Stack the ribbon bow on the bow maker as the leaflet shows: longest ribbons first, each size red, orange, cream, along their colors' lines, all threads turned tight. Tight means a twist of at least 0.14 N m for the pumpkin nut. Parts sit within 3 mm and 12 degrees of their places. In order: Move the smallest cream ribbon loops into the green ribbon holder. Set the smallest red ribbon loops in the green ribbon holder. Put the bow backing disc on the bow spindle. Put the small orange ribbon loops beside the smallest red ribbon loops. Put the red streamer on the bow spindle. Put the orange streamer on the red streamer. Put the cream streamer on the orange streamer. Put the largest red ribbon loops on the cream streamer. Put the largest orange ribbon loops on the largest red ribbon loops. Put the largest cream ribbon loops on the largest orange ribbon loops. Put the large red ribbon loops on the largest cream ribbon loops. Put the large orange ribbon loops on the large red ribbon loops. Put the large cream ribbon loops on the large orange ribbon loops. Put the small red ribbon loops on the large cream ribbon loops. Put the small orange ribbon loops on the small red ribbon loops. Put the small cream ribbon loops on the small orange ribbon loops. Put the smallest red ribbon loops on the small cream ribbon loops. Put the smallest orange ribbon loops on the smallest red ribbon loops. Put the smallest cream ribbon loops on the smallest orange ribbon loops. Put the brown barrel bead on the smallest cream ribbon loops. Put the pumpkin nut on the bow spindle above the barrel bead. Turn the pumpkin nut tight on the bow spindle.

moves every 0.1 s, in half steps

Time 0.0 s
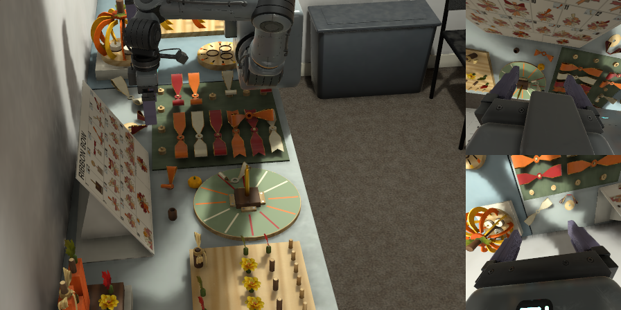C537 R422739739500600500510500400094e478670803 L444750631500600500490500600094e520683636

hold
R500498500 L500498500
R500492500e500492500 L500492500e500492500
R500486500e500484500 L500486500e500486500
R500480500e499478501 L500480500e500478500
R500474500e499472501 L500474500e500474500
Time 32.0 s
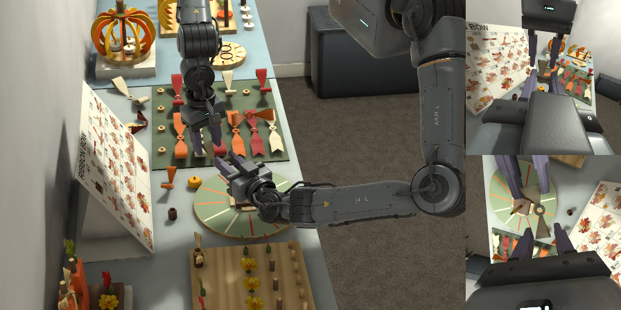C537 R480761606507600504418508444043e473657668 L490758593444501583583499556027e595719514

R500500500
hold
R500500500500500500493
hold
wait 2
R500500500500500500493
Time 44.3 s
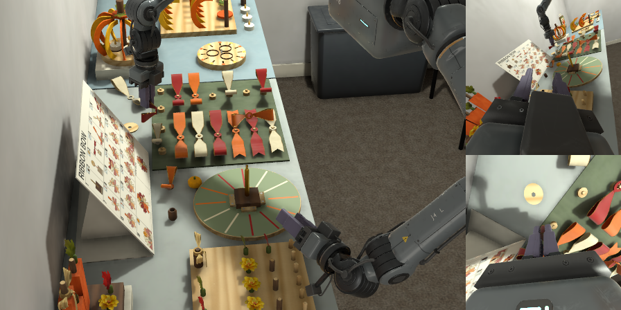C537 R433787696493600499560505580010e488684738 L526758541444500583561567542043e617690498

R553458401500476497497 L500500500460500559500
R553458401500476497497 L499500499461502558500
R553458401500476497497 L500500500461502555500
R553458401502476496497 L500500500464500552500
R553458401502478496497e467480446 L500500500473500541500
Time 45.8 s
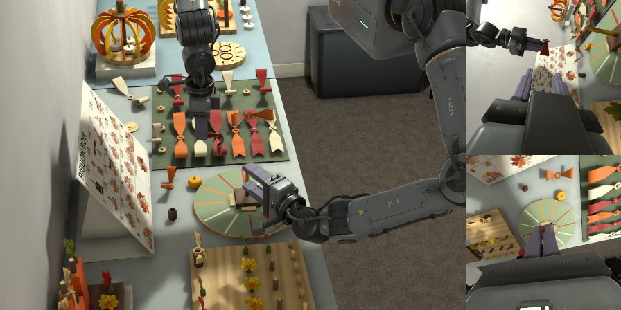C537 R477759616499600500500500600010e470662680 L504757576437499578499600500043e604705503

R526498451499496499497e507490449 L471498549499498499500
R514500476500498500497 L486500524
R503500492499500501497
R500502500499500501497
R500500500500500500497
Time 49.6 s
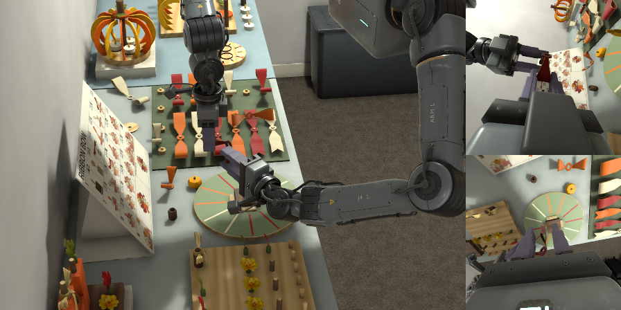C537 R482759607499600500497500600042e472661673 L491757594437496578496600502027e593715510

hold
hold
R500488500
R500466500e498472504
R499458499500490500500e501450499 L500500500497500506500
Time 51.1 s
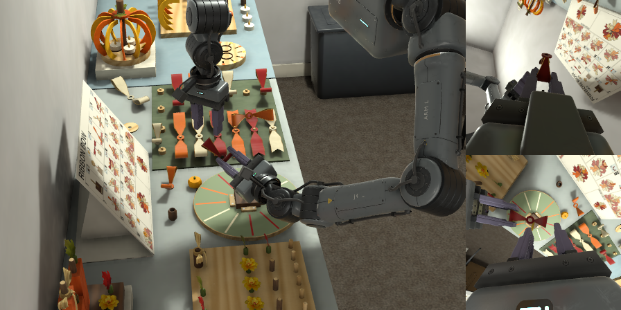C537 R482747606501600502409500542043e474644670 L491757594437496578428540443027e589711508

R500492500501438499500 L500500500459498549500
R499492499500440500500 L500500500464498544500
R499494499500440500500 L500500500473498533500
R499492499501438501500 L501500501484500521500
R499492499501438501500
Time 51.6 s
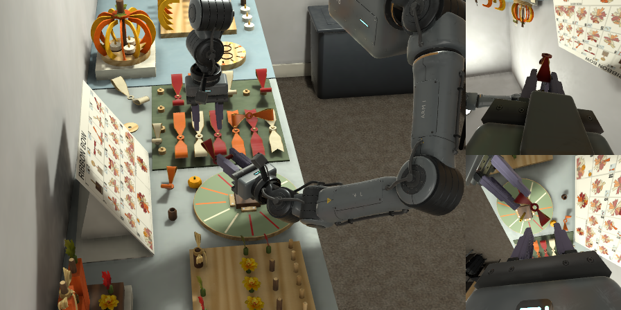C537 R481745606499600503401499483043e476638668 L491757593437496578422500437027e587710507

R499492501503440500500 L500500500499500501500
R500492500501440499500
R499492499500446500500
R499492499500458500500
R500492497500474500500
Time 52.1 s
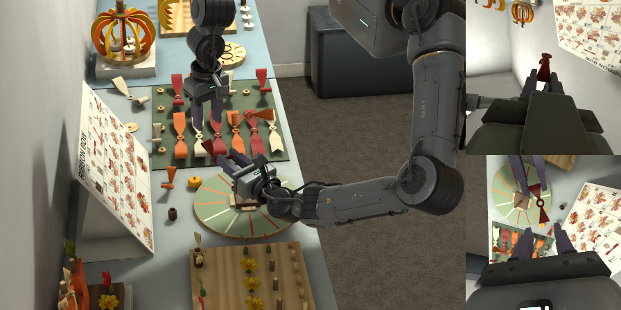C537 R481742606498600503421500439043e478633666 L491757594437496578422500437027e587710507

R499496499500490500500
hold
hold
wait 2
R500522500501498499500
R499544499501496499500
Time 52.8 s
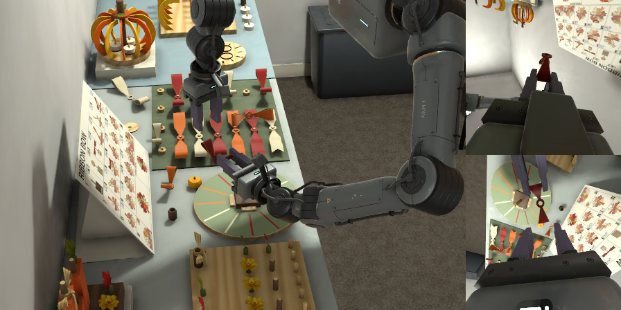C537 R481744606498600503423500437043e478634666 L491757594437496578422500437027e587710507

R500556497501496499500
R499558499501496499500
R500548500
R500534500
R499518501
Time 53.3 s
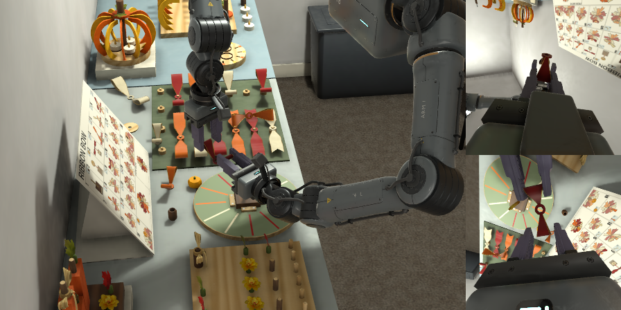C537 R481758605499600504424502435043e477643661 L491757594437496578422500437027e587710507

hold
hold
hold
R500500497500500500493
hold
R500500500
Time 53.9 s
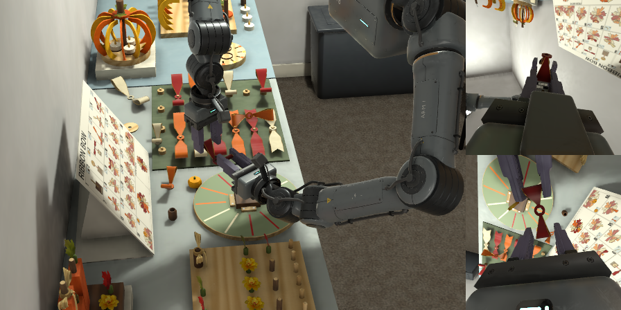C537 R480758605499600504424502435043e477643661 L491757593437496578422500437027e587710507

hold
R500500500500500500493
hold
R500500500500500500493
hold
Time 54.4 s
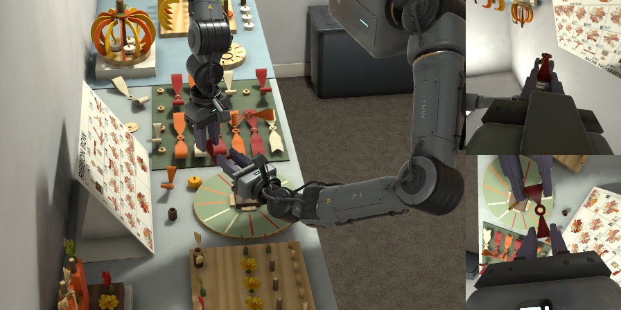C537 R481758605499600504424502435029e477643661 L491757593437496578422500437027e587710507

hold
hold
R500500500500500500493 L500500500500500500516
hold
hold
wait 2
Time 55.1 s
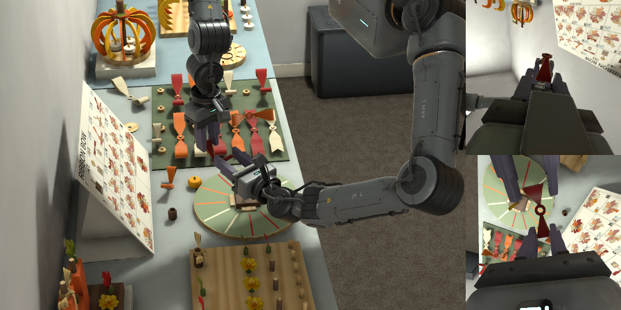C537 R481758605499600504424502435027e477643661 L491757593437496578422500437043e587710507

hold
L507500490
L524502473
R495504510 L541504448
R488510531500502500500 L559504426
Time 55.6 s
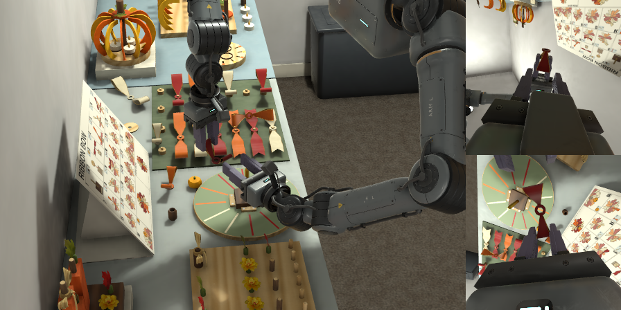C537 R480759607499600504424502435027e476644662 L498757585437496577422500437043e592707505

R478518559500506500500 L570504413
R467526582500510500500e476516574 L574506409
R461532599500514500500e474530595 L574506409
R460534603499516499500e478546611 L575504408
R460534603497518500500e485560628 L574504409
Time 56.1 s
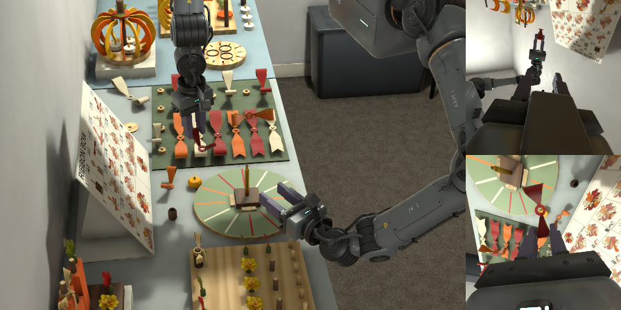C537 R471766629500600504418502443027e470650684 L517759562437497577422500437043e607694498

R459534606499518501500e497562629 L570506413
R458536607500518500500e507544608 L559506429
R458536605500518500500e516534597 L544504448e513494499
R458534605499518501500e523534596 L525502468
R458532605499518501500 L509500489
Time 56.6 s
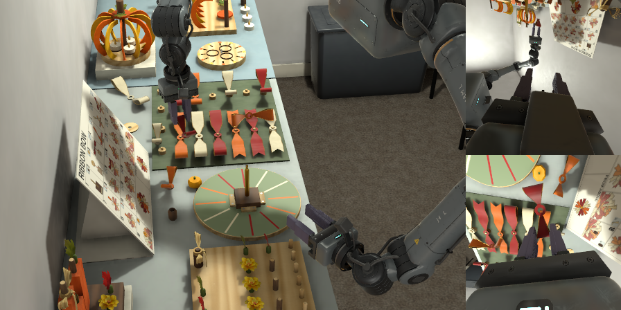C537 R458777662500600502408501460027e473663715 L531760544437496578422500437043e614689497

R458534605497518500500
R458534605497518500500e531526569
R458534605500518500500e532526561
R458534605499518501500
R458534605499518501500
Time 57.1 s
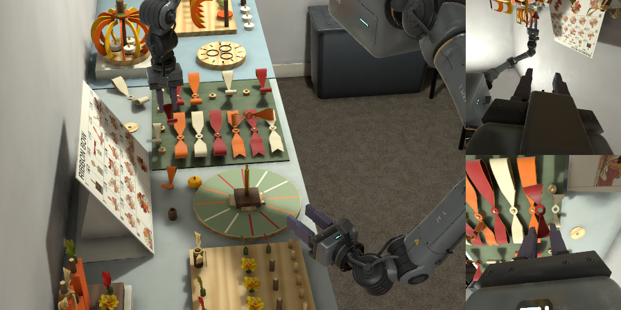C537 R447786691500600500403501477027e482669734 L531760544437496578422500437043e614689497

R459534606499518501500
R460532600499518501500
R461532599500516500500
R466526584500510500500
R475518561
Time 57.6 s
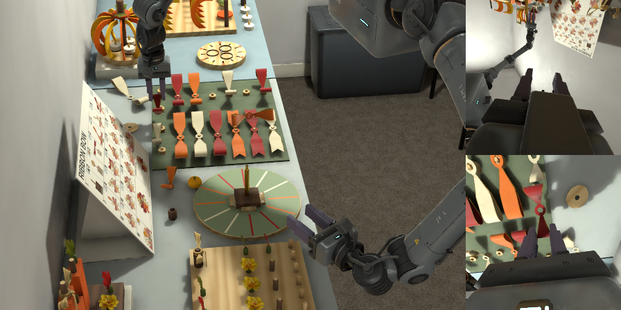C537 R437795718501600499401501490027e486673739 L531760544437496578422500437043e614689497

R486512535
R495504513
R499500501
hold
hold
R500516500497502500500
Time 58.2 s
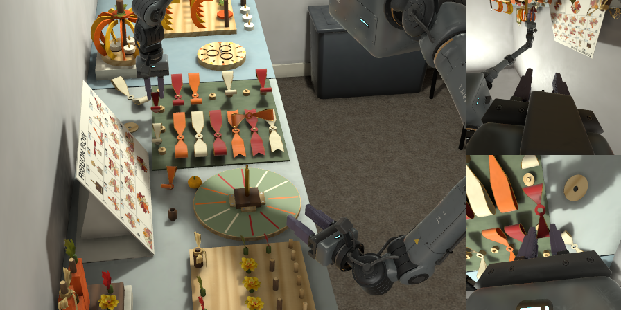C537 R435796721500600500401500490027e486674739 L531760544437496578422500437043e614689497

R500532500493502498500
R503538500493502498500
R500536500494502500500
R500528503
R500518500
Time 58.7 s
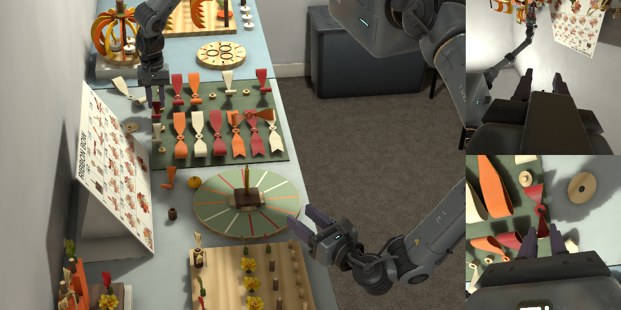C537 R435805721501600495400501492027e485680735 L531760544437496578422500437043e614689497

R500508500
hold
R500502500500500500500
hold
R500500500500500500513
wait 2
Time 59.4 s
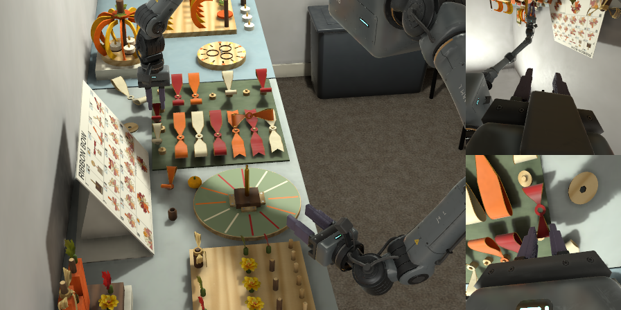C537 R435806721501600494400501492027e485681735 L531760544437496578422500437043e614689497

hold
hold
hold
R500498500
R500480500
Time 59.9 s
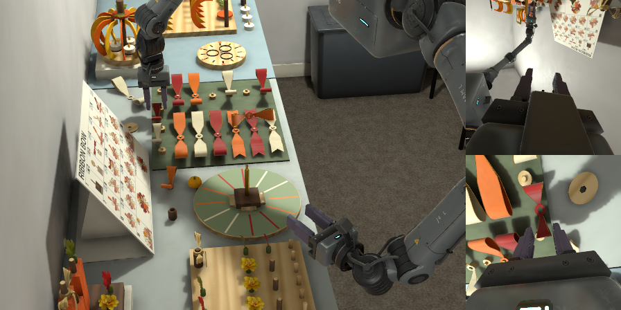C537 R435806721501600494400501492040e485681735 L531760544437496578422500437043e614689497

R497460497500502500500
R486458488494518500500
R478466477489536500500
R477480472486548502500
R477492472484554504500
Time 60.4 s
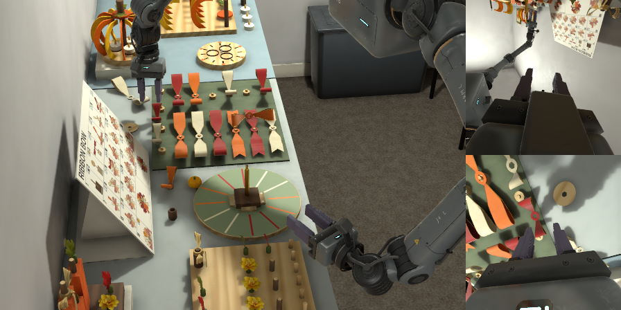C537 R431796716498599487401500516040e487677739 L531760544437496578422500437043e614689497

R478498477484558504500
R475500476484558507500
R474500478484558509500
R475502479485558511500
R472504479487558512500
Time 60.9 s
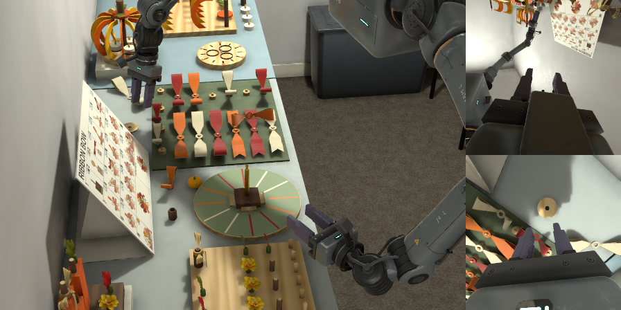C537 R425796710481596478425500566040e492681744 L531760544437496578422500437043e614689497

R474506481488558514500e508510509
R477508484491558514500
R478510485494554514500
R482514487495540513500
R485514487497526508500
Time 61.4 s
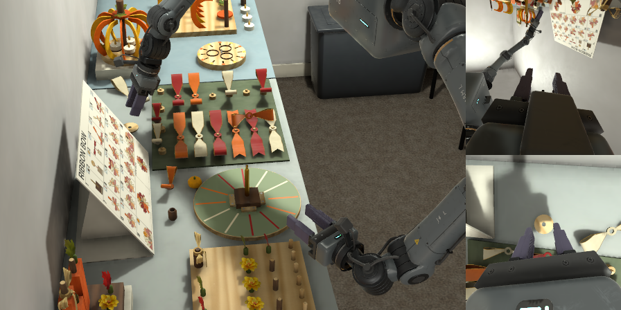C537 R418799705460590486466500594040e493685744 L531760544437496578422500437043e614689497

R490508495
R496502498
R500500500500500500500
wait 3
R500500500500500500521
hold
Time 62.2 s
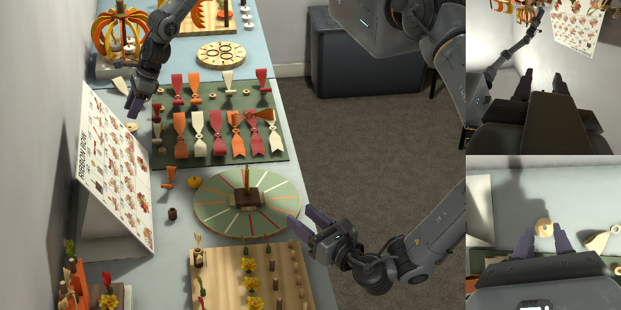C537 R417800705458590487471500596040e493686743 L531760544437496578422500437043e614689497

hold
hold
hold
hold
R500508500
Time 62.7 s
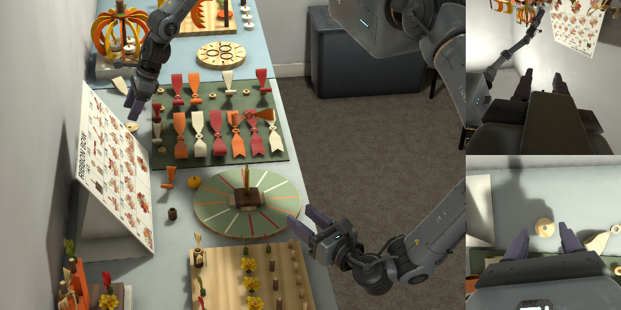C537 R417800705458590487472500596061e493686743 L531760544437496578422500437043e614689497

R499526499
R497540497500502500500
R493542498
R490536498
R490530498
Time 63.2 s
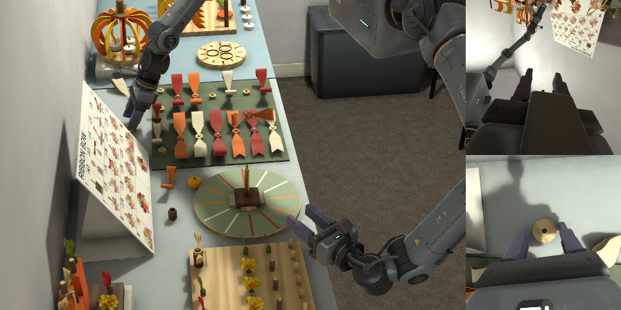C537 R416809704458590488472500596061e491692737 L531760544437496578422500437043e614689497

R492518497
R496506498
hold
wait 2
R500500500500500500481
hold
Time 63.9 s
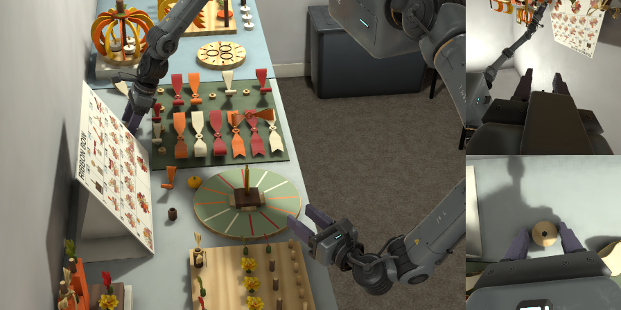C537 R414812704458590488472500596061e491694735 L531760544437496578422500437043e614689497

hold
hold
hold
hold
R500496500
R500476500
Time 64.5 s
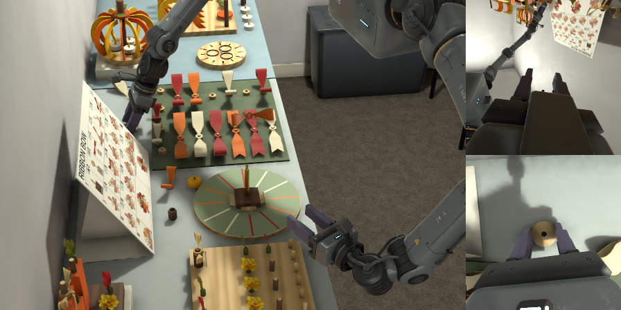C537 R414812704458590488472500596047e491694735 L531760544437496578422500437043e614689497

R504452496
R524430475
R547422454501502499500
R566434433501504499500
R578452419500506500500
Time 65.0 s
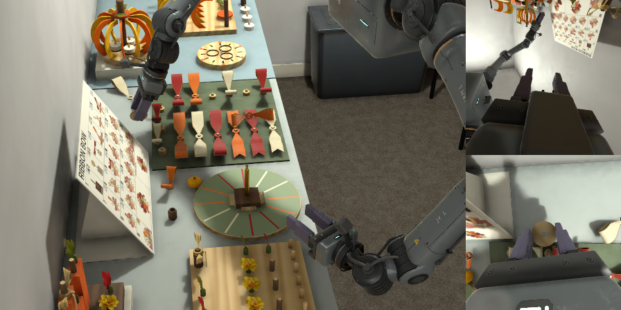C537 R426793692457590489474499597047e494684745 L531760544437496578422500437043e614689497

R585466412499506499500e499492501
R588474413499506499500e492498491
R587476411500506500500
R588478413500504500500
R587476411500504500500
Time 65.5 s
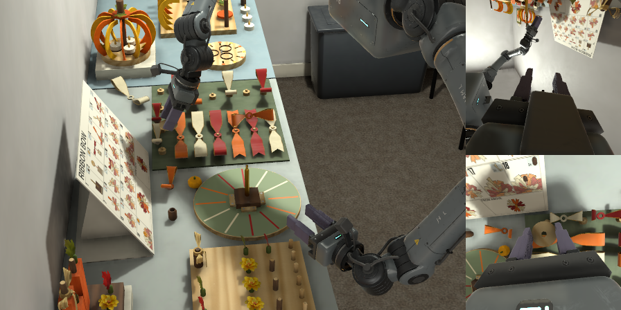C537 R448786670457590491479500598047e492685742 L531760544437496578422500437043e614689497

R587474411500506500500
R588476413501506499500e464534427
R587478414501506499500e462540407
R585478412500506500500e466548384
R587480411500506500500e459528353
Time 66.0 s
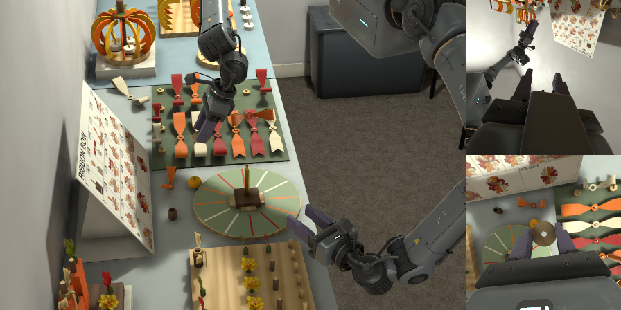C537 R475778643456590493485501599047e483695720 L531760544437496578422500437043e614689497

R581486417500506497500e445474324
R571490426501506499500e448426306
R569492433503506500500e473414298
R575494428503506500500e509426301
R570498432e534452334
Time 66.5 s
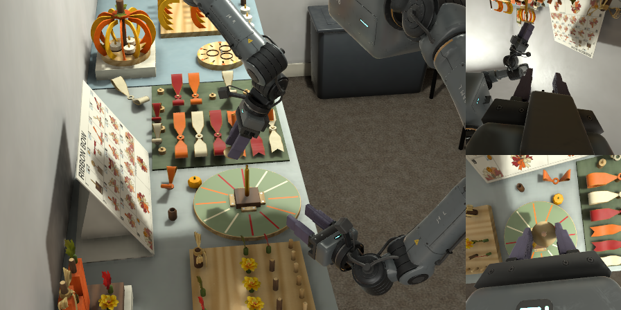C537 R496776621456590494489501599047e475680669 L531760544437496578422500437043e614689497

R554500447e537470387
R535504467501502499500e527480432
R515508486e514484465
R503512497e506492486
R499510499e503492492
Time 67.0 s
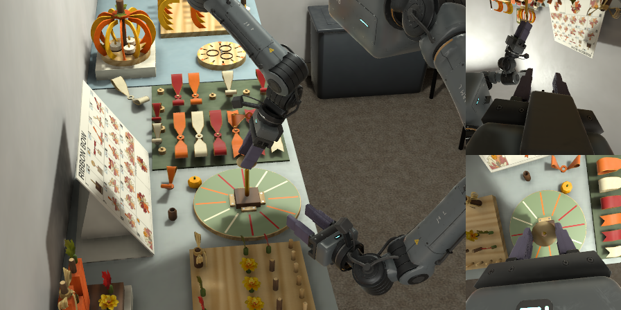C537 R503778615456590496490500600047e482675650 L531760544437496578422500437043e614689497

R500506500e500492494
Re500496497
hold
R500500500
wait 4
R500504500e503496494
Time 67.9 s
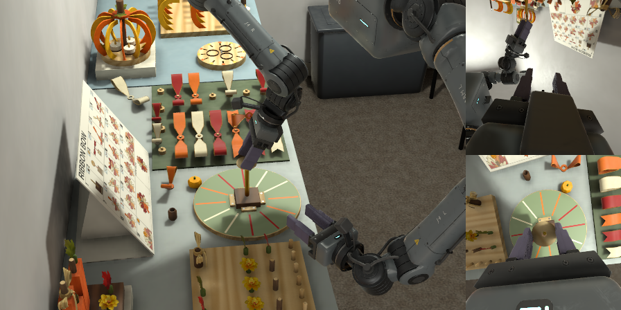C537 R503778615456590496490500599047e482674649 L531760544437496578422500437043e614689497

R500510500e505494490
R500518500e507502490
R500526500
R500534500
R501540501
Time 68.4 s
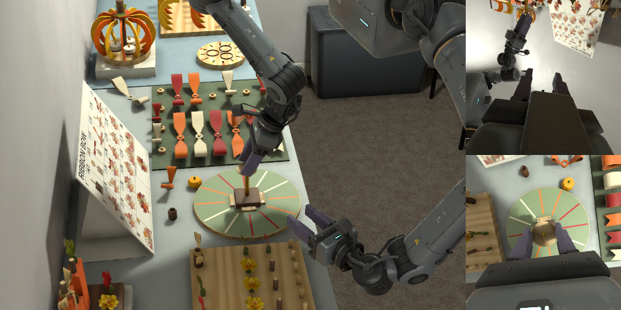C537 R503784615456590496490500600047e483676648 L531760544437496578422500437043e614689497

R500548500
R500558500499500499500
R501562499497500500500e505554520
R500558500497500500500e503564535
R500546500e503556538
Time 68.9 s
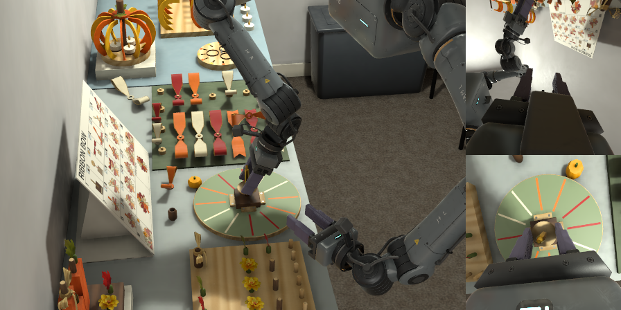C537 R503800615456590495490501600047e485690652 L531760544437496578422500437043e614689497

R500532500e502542531
R500518500e501522518
hold
hold
hold
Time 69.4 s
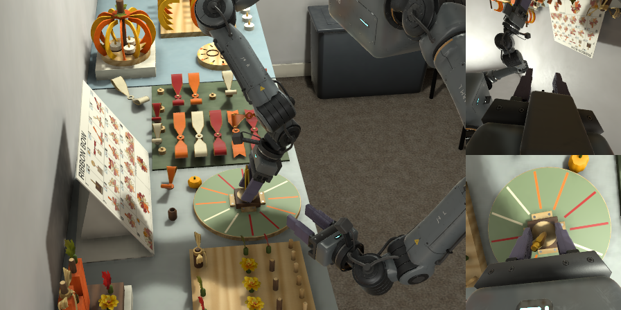C537 R503804615457590495490501600047e486696656 L531760544437496578422500437043e614689497

R501500501500500500510
R500500500500500500508
R500500500
hold
hold
hold
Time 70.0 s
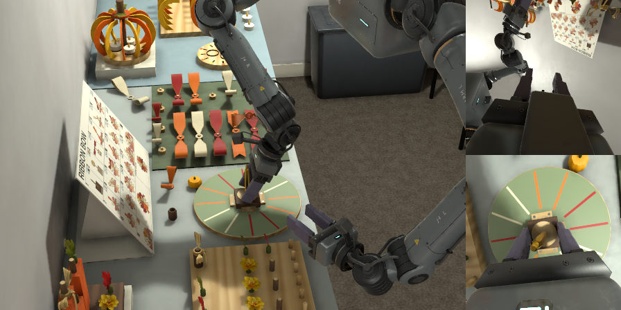C537 R503804615457590495490501600055e486695656 L531760544437496578422500437043e614689497

R501496501
R510480502
R518460502
R524448502
R525446509e496474481
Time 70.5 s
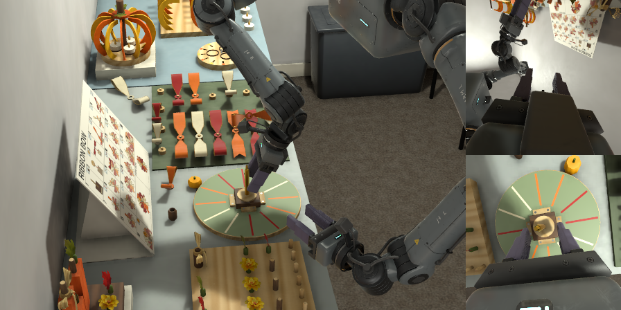C537 R506796616457590494490501599055e485694655 L531760544437496578422500437043e614689497

R516452540499502499500e483468502
R500462576497504494500e464470547
R482480604496508487500e445468606
R471494612494510481500e439458655
R466500613491512478500e452450689
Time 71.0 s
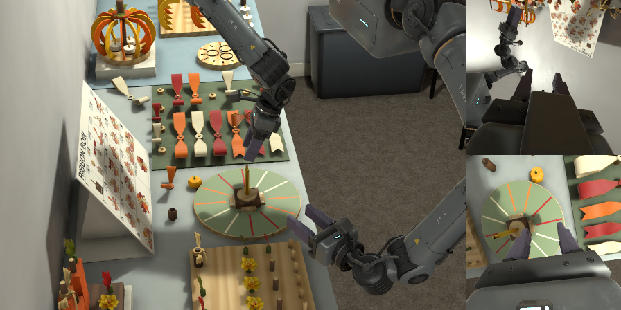C537 R505788637465593493496506600055e475684675 L531759544437496578422500437043e614689497

R468502612490512477500e477442704
R468502612488512476500e508436711
R465500612487512477500e541440705
R466500611485512478500
R471502609485512478500e593466679
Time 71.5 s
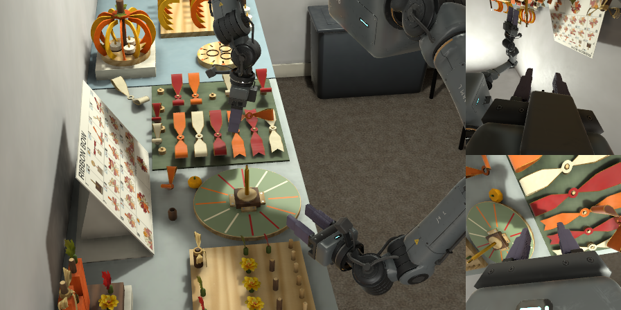C537 R495788672486598484512518598055e480668731 L531760544437496578422500437043e614689497

R486500608484512480500e619484663
R509500609484512480500e639498644
R546502596484512480500e646508616
R582504579485512481500e636504584
R586514575485512484500
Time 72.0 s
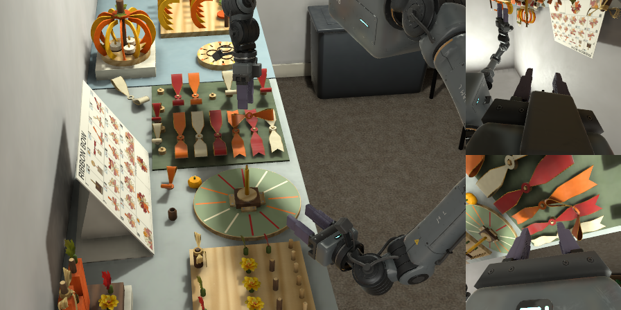C537 R507789697502595469527529592055e517667766 L531760544437496578422500437043e614689497

R569526580486510485500
R543530572490506490500e536490515
R519528553495504494500e506494503
R505518531e494498500
hold
